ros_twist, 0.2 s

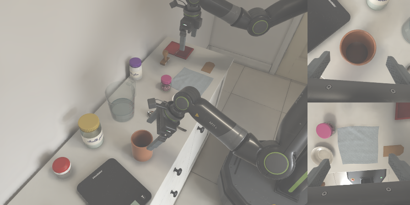R 598 49 1025, 0 0 -100, 0 -100 0, 110. L 526 502 930, 46 27 -85, 51 -86 0, 106. Camera 265 950 1664, 33 -59 -74, -87 -50 1

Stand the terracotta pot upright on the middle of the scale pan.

right_twist: {linear: {x: 0.000, y: 0.000, z: 0.000}, angular: {x: 0.00, y: 0.00, z: 0.00}}
right_gripper: {position: 0.110}
left_twist: {linear: {x: 0.040, y: 0.029, z: -0.081}, angular: {x: -0.04, y: -0.02, z: 0.04}}
left_gripper: {position: 0.106}
